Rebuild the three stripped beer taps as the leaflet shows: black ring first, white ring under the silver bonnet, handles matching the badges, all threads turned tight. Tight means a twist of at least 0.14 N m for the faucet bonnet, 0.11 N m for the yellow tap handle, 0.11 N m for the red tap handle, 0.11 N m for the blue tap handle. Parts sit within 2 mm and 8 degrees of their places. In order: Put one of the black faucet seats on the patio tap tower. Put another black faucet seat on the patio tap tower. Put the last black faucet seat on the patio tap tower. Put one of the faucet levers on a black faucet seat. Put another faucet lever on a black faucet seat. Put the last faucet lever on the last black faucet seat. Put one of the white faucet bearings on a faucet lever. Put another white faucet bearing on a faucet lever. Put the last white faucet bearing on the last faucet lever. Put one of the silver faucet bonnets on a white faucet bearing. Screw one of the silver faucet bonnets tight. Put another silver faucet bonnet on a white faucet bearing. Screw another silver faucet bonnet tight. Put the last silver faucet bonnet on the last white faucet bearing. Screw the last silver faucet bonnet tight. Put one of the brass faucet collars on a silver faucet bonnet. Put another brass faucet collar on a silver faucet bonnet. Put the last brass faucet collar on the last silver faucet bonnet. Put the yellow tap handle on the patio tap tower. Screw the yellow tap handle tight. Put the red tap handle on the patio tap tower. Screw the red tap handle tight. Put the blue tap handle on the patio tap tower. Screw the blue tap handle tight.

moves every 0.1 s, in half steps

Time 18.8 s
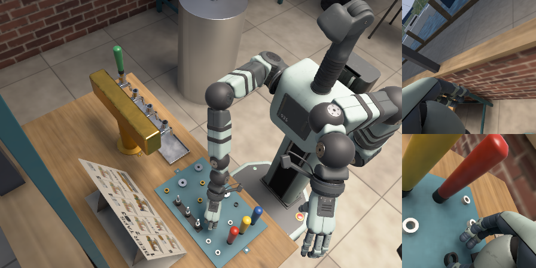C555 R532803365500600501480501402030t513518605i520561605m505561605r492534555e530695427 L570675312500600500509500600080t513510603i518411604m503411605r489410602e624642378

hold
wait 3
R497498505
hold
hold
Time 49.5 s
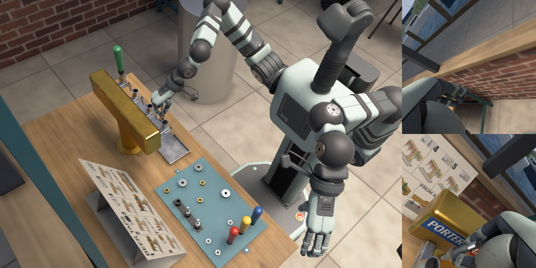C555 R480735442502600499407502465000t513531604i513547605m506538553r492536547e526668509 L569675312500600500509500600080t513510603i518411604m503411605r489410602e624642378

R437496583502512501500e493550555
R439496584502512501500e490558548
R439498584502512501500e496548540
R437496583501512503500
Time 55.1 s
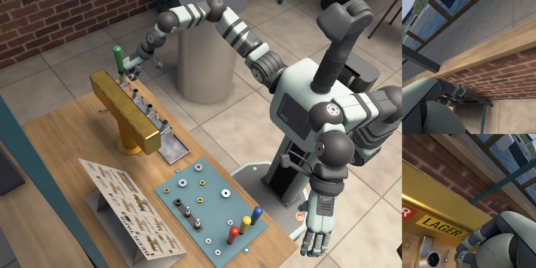C555 R451735479501600499402501482000t512535604i515544605m505536558r492534551e526684525 L569675312500600500509500600080t513510603i518411604m503411605r489410602e624642378

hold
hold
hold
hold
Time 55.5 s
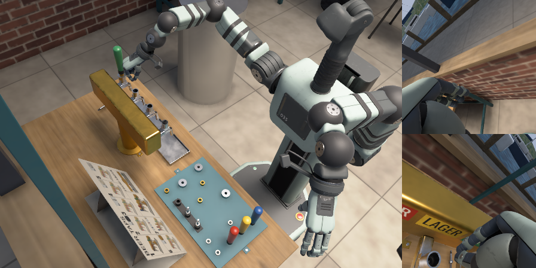C555 R451735479501600499402501482000t512535604i515544605m505536558r492534551e526684525 L569675312500600500509500600080t513510603i518411604m503411605r489410602e624642378

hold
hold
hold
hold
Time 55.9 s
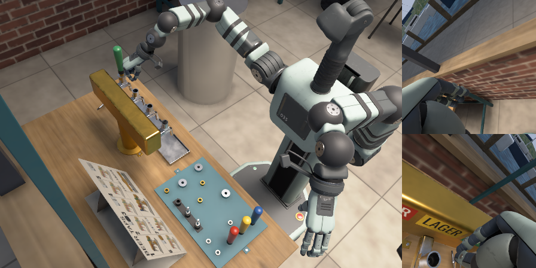C555 R451735479501600499402501482000t512535604i515544605m505536558r492534551e526684525 L569675312500600500509500600080t513510603i518411604m503411605r489410602e624642378

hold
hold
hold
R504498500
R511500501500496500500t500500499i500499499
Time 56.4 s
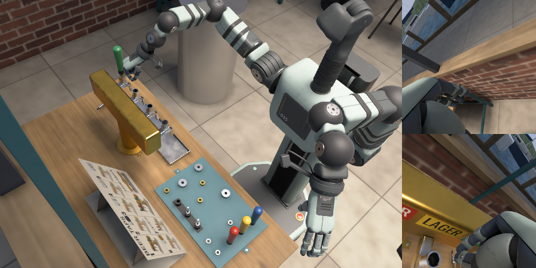C555 R451735479501600499402501482000t512535604i515544605m505536558r492534551e526684525 L569675312500600500509500600080t513510603i518411604m503411605r489410602e624642378

R520500501499490502500t500491500i499508501m500500502r500500502e503526517
R534502499497482505500t500482500i498518501m500500504r500500504e505552531
R547504500497474505500t500481501i498519501m500500504e508576539
R555504500498468508500t501487500i499512499
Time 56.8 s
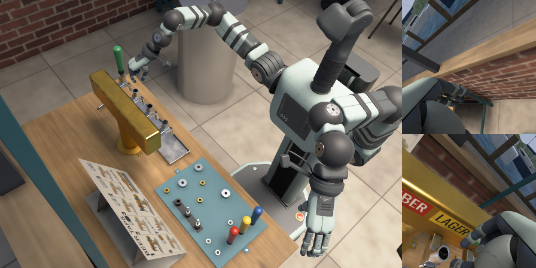C555 R458735479499600498405498469014t512521604i514559606m505536561r492534555e528695532 L569675312500600500509500600080t513510603i518411604m503411605r489410602e624642378

R558506499498468508500t500495500
R543504494497476505500t500499500
R525502494499486502500i499500500
R519500498500492500500e508506506 Le497502496
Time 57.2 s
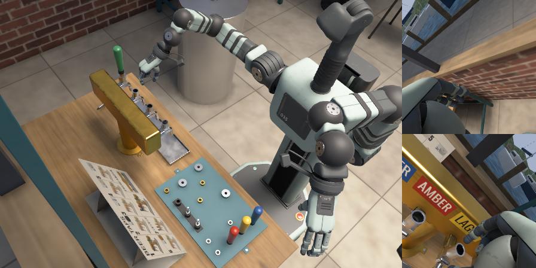C555 R466736478494600495412493452021t512516604i513563605m505536562r492534555e529710536 L570675312500600500509500600080t513510603i518411604m503411605r489410602e624642378

R518500500500492500500e511506510
R520502501499492502500i500499500e514510509
R519498502496492503500t501501500e509512509
R517498502497492501500i500499500e507508508
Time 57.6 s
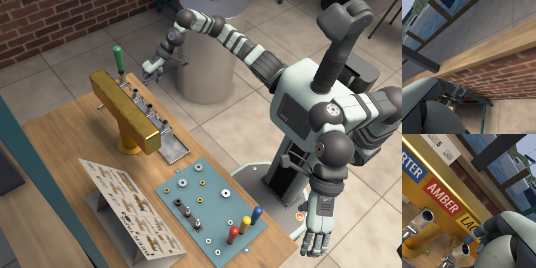C555 R469737478494600494415491448021t512516604i513563605m505536562r492534555e532712538 L569675312500600500509500600080t513510603i518411604m503411605r489410602e624642377

R516500499499492502500e507506508
R526504497498486504500e514514513
R543510494496474503500e528526520
R554516493496466505500e535528524
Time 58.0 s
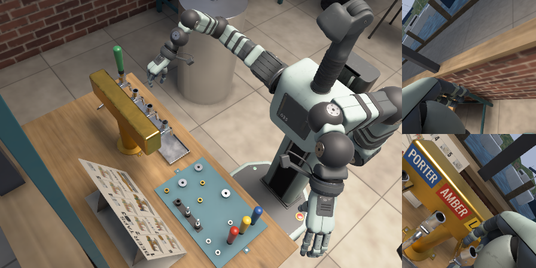C555 R475738478492599492422489438020t513516604i513562605m505536562r492534555e536716541 L569676312500600500509500600080t513510603i518411604m503411605r489410602e624642377

R557520492496464505500e540528524
R556526490496464503500e539522521
R552532485495464502500e539510521
R551538482496464500500e538510518
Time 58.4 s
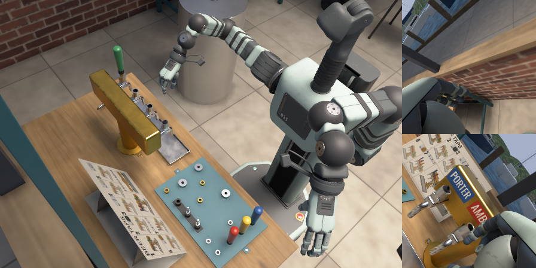C555 R486744475492599486442484420020t513516604i513562605m505536562r492534555e545720546 L570675312500600500509500600080t513510603i518411604m503411605r489410602e624642377

R549540482497464501500
R547542481497464501500
R547546481498464499500
R546544482500466500500
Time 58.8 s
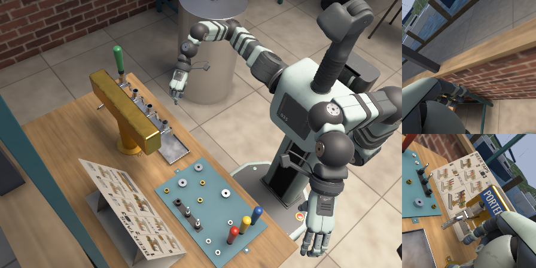C555 R497753471496598483466482408020t513516604i513562605m505536562r492534555e550723547 L569675312500600500509500600080t513510603i518411604m503411605r489410602e624642377

R543540481500468500500
R534532485498474499500
R524522492498484499500
R515512496500492500500
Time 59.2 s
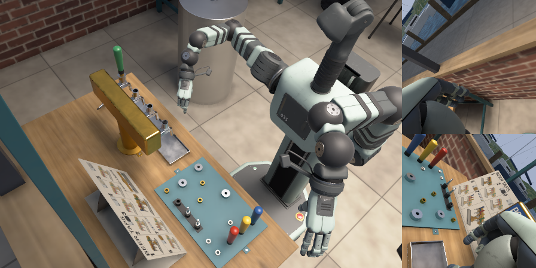C555 R504761468499598481484481403020t513516604i513562605m505536562r492534555e550723548 L569675312500600500509500600080t513510603i518411604m503411605r489410602e624642377

hold
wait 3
R503498499
R504498497
hold
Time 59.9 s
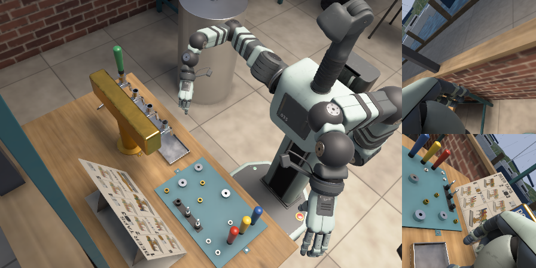C555 R504761468499598482485482403020t513516604i513562605m505536562r492534555e550723548 L569675312500600500509500600080t513510603i518411604m503411605r489410602e624642377

R504498497
hold
hold
hold
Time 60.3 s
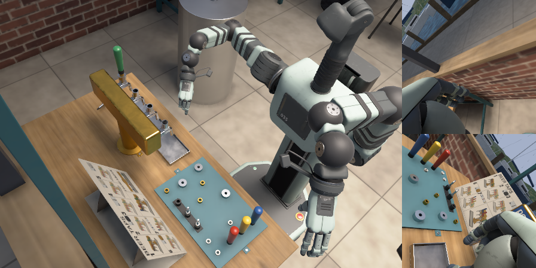C555 R504761467499598482485482403020t513516604i513562605m505536562r492534555e550723548 L569675312500600500509500600080t513510603i518411604m503411605r489410602e624642377

B500496500
B501490500
B501482500
B501475500
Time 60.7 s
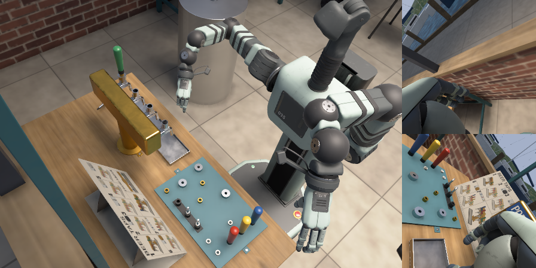C555 R501761471499598482485482403020t513516604i513562605m505536562r492534555e548723551 L567676316500600500509500600080t513510603i518411604m503411605r489410602e621642380

B501469500
B502463499
B502457499
B503452499
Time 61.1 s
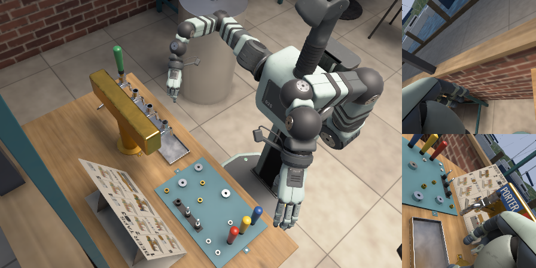C555 R490761485499598482485482403020t513516604i513562605m505536562r492534555e538723563 L555676329500600500509500600080t513510603i518411604m503411605r489410602e611642393

B503448500
B503444500
B503441500
B503439499
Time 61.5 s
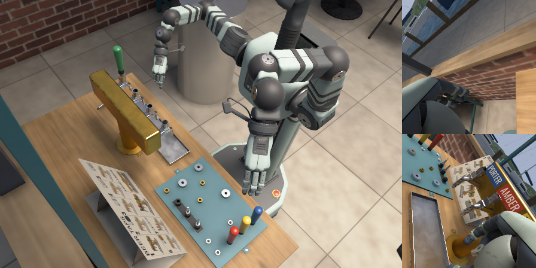C555 R474761504499598482485482403020t513516604i513562605m505536562r492534555e522723582 L539675349500600500509500600080t513510603i518411604m503411605r489410602e595642411

B503438499
B503438499
B503439499
R503498499 B503440500
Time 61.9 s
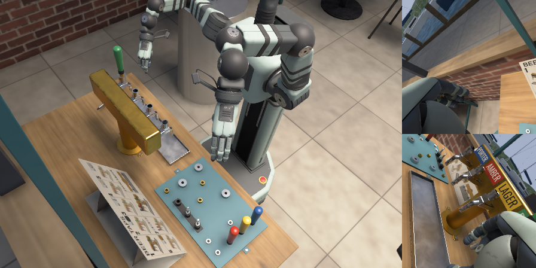C555 R457762526499598482485482403020t513516604i513562605m505536562r492534555e505723603 L521675371500600500509500600080t513510603i518411604m503411605r489410602e578642432

B503442500
B503445500
B503449499
B502454499
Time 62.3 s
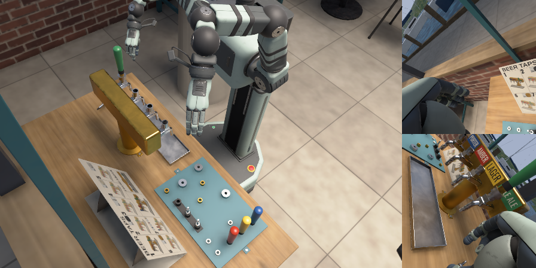C555 R441762545499598482484482403020t513516604i513562605m505536562r492534555e490723622 L505675389500600500509500600080t513510603i518411604m503411605r489410602e562642451

B502459499
B502465500
B501471500
B501478500
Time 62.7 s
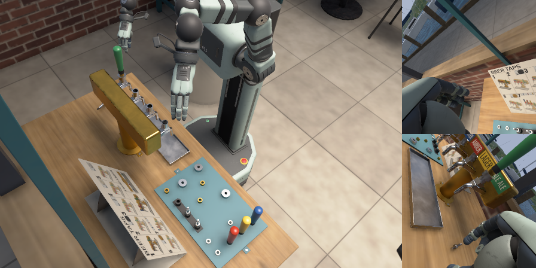C555 R432762556499598482484482403020t513516604i513562605m505536562r492534555e480723635 L496675400500600500509500600080t513510603i518411604m503411605r489410602e552642463

B501485500
B501492500
hold
hold
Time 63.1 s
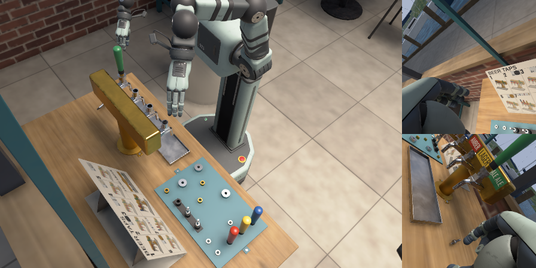C555 R430761558499598482484482403020t513516604i513562605m505536562r492534555e477723638 L494675402500600500509500600080t513510603i518411604m503411605r489410602e549642467

hold
hold
hold
hold
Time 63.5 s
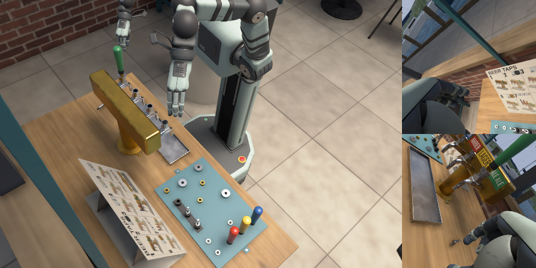C555 R430761558499598482484482403020t513516604i513562605m505536562r492534555e477723638 L494675403500600500509500600080t513510603i518411604m503411605r489410602e549642467

hold
hold
hold
Rt500498501i500504501m500500504
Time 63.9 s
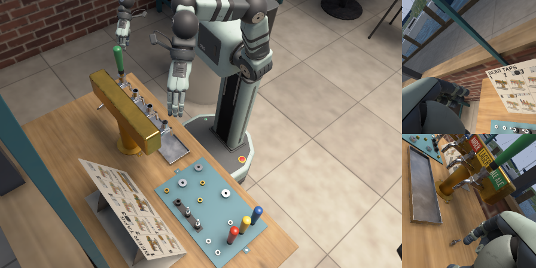C555 R431761558499598482484482403020t513516604i513562606m505536562r492534555e477723638 L494675402500600500509500600080t513510603i518411604m503411605r489410602e549642467

Rt500489502i502513502m499502518
Rt500480500i505521500m498519535
Rt500477498i505521497m499544537
Rt500483497i505514497m501546524
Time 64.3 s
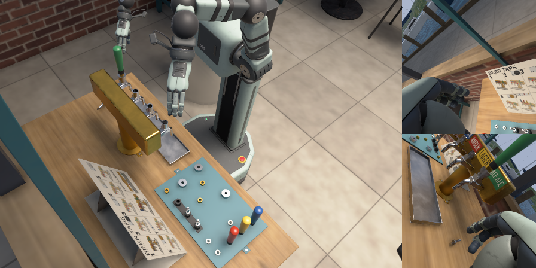C555 R430761558499598482484482403066t513495605i517585605m504564603r492534555e477723638 L494675402500600500509500600080t513510603i518411604m503411605r489410602e549642467

Rm502536508
Rt500496499
hold
hold
Rm500501500
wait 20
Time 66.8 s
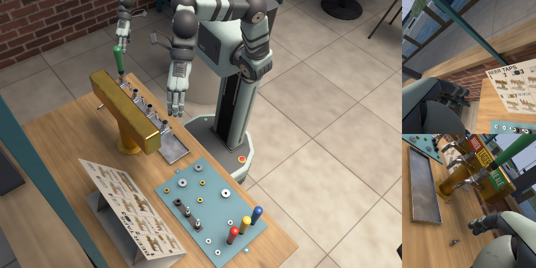C555 R430761558499598482484482403080t513489603i519589604m505589606r492534555e477723638 L494675402500600500509500600080t513510603i518411604m503411605r489410602e549642467

R498502495500496500500t500508502i501494501m500497500
R493508488502490501500t500512502i501491501m500494500
R485518475504482500500t500514501i500489501m500491500
R478526463504476500500t500512500i500490500m500489500
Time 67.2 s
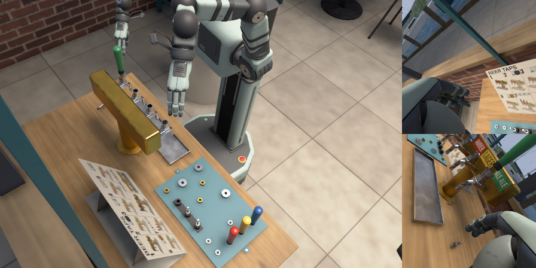C555 R428764555500599483492483402069t513500605i520580605m505584606r492534555e471721636 L494675403500600500509500600080t513510603i518411604m503411605r489410602e549642467

R471532455504472500500t500510500i500489500m500489500
R468534451506468501500t500509500i500489500m500489500
R471534450505466503500i500489500m500489500
R471534450505466503500t500506500i500495500m500489500
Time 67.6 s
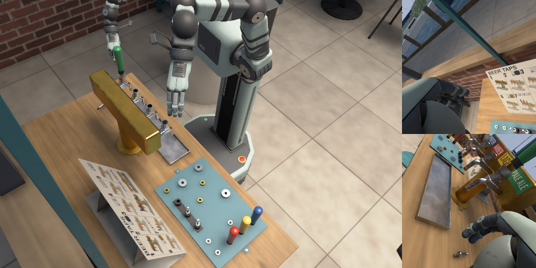C555 R421771545503599488515487402044t513511605i520567606m505570606r492534555e454712625 L494675402500600500510500600080t513510603i518411604m503411605r489410602e549642467

R470534452505466503500i500495500m500495500
R468534451505466503500t500503500m500495500
R469534449507468503500t500500499i500499500m500499500
R471534450506466505500t500505499i500497499m500496499r500500499
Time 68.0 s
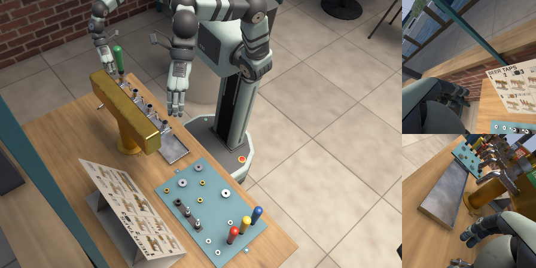C555 R413780535504600493540492409035t513515605i520562606m505563606r492534555e440706606 L494675402500600500509500600080t513510603i518411604m503411605r489410602e549642467

R470534452505466504500t500501500i500499500m500499500r500499500
R469534449505466504500t500501500i500499500m500499500
R470538443505468504500i500501500r500500501
R471540437505470504500
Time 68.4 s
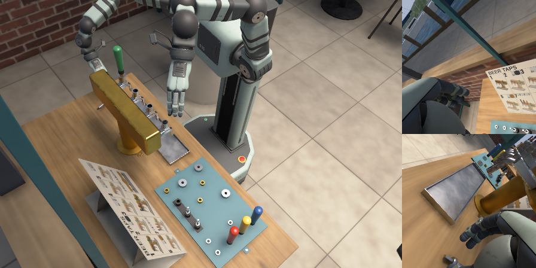C555 R406788524502600498563497422032t513517604i520561605m505561605r492534555e431706581 L494675402500600500509500600080t513510603i518411604m503411605r489410602e549642467

R477542433503478504500
R485538435503486504500
R493528450501494503500
R500516469499498502500
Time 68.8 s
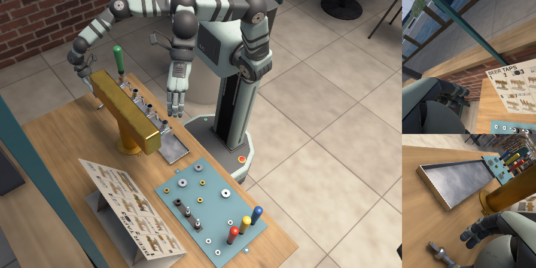C555 R401796511501600500572500430032t513517604i520562605m505561605r492534556e431713559 L494676402500600500509500600080t513510603i518411604m503411605r489410602e550642467

R502506487
hold
hold
L502500501
R504500502
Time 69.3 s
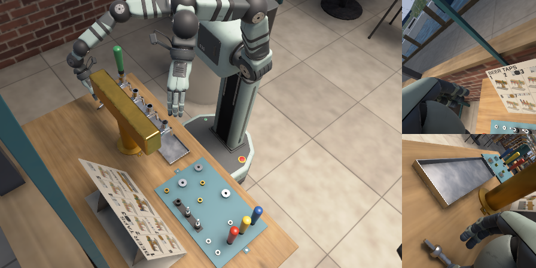C555 R401797509500600500572500431032t513517604i520562605m505561605r492534556e431714557 L494675402500600500509500600080t513510603i518411604m503411605r489410602e550642467

R507504503500498500500
R511512505500494500500
R515524510500488500500
R516534512500486500500
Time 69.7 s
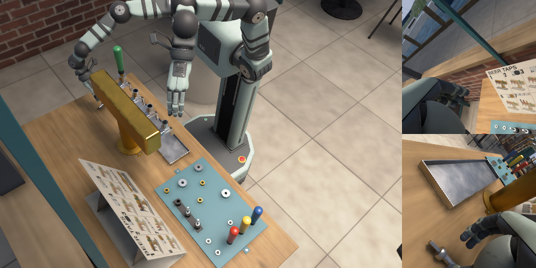C555 R403801510501600500575499434032t513517604i520562605m505561605r492534556e432715556 L494675403500600500509500600080t513510603i518411604m503411605r489410602e549642467

R512536508499490502500
R507534503499494502500
R505524503
R504516502
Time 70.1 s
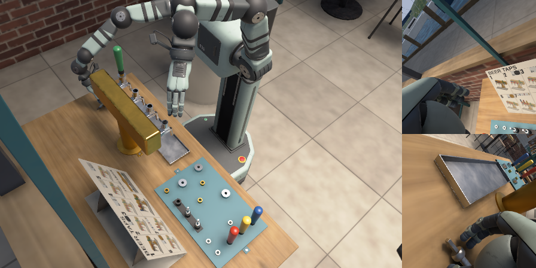C555 R404808511500600500579500438032t513517604i520562605m505561605r492534556e432720555 L494675402500600500509500600080t513510603i518411604m503411605r489410602e549642467

hold
hold
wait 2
Rt500501500i500499500m500498500
Rt500504500i500496500m500495500
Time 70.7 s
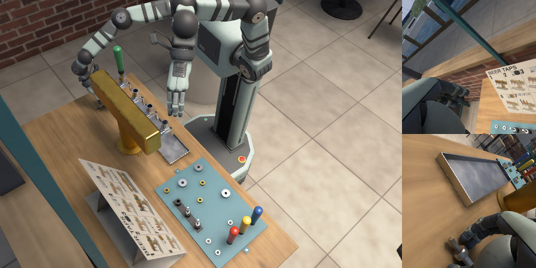C555 R404809511500600500579500438032t513517604i520562605m505561605r492534556e432721554 L494675402500600500509500600080t513510603i518411604m503411605r489410602e549642467

Rm500495500
Rt500504500i500496500m500495500
Rt500503500i500496500m500495500
Rt500503500i500496500m500495500
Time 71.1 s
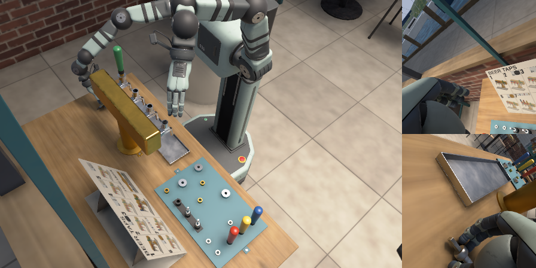C555 R404809511500600500579500438022t513521604i520557605m505555605r492534556e432721554 L494675402500600500509500600080t513510603i518411604m503411605r489410602e549642467

Rt500503500i500496500m500495500
Rt500504500i500496500m500495500
Rt500504500i500496500m500495500
Rt500502500i500496500m500499499
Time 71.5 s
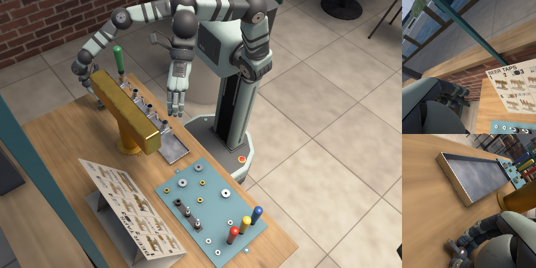C555 R404809511500600500579500438014t513524604i520552605m505550606r492534556e432721554 L494675402500600500509500600080t513510603i518411604m503411605r489410602e549642467

Rt500499500i500496500m500500499
Rt500504499i500499499m500496498
Rt500511497i499497499m500493498r500500498
Rt501514496i499497498
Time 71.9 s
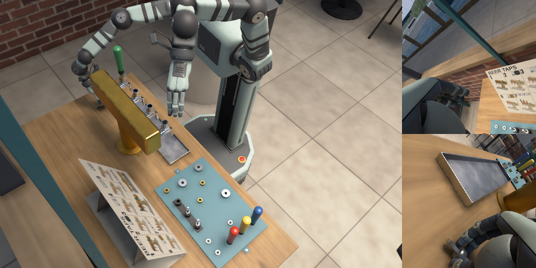C555 R404809511500600500579500438012t513524604i520550605m506548605r492534555e432721554 L494675402500600500509500600080t513510603i518411604m503411605r489410602e549642467

Ri499496499m499494498r500500497
Ri499495498
Rt500510497i499494498m499494497r500500498
Rr500500498
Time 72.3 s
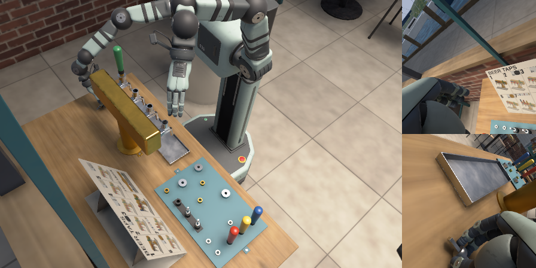C555 R404809511500600500579500438010t513526604i520551605m505548605r492534552e432721554 L494675402500600500509500600080t513510603i518411604m503411605r489410602e549642467

Rr500500498
hold
Rr500500498
R504498502
hold
Rr500501498
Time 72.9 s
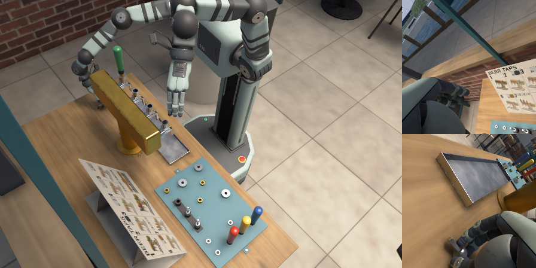C555 R404809511500600500579500438010t513526604i520550605m505548605r492535548e432721555 L494675402500600500509500600080t513510603i518411604m503411605r489410602e549642467

hold
hold
R504486502
R504474502m500495498r500501499
R505464504500502500500
